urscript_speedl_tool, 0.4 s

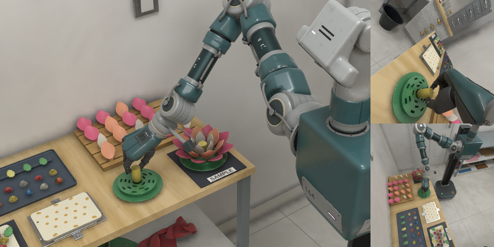R -185 967 1191, -24 93 29, -84 -5 -53, 10, tips 15 29 124, 15 65 125, 7 44 65, -10 42 57, -22 41 52. Base. Camera 1035, -3 57 82, 100 5 0

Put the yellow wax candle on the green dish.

speedl(in_tool([0.010, -0.003, 0.009, 0.01, -0.04, 0.00]), a=5)
rq_move(255)
set_thumb([0.000, 0.000, 0.000])
set_index([0.000, 0.000, 0.000])
set_middle([0.000, 0.000, 0.000])
set_ring([0.000, 0.000, 0.000])
set_little([0.000, 0.000, 0.000])
set_base([0.000, 0.000, 0.000])
